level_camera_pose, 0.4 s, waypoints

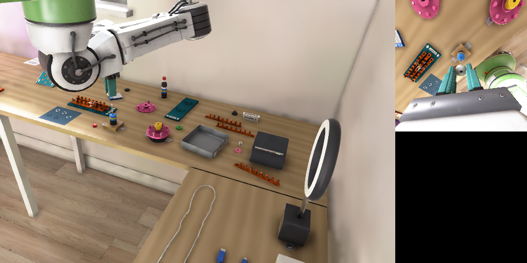R -298 521 1039, 0 100 0, 57 0 -82, 26. Base. Camera 684, 4 55 84, 100 -7 0
R425630510500600500557500418026 B500500500

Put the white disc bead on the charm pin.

R425640510500600500557500418000
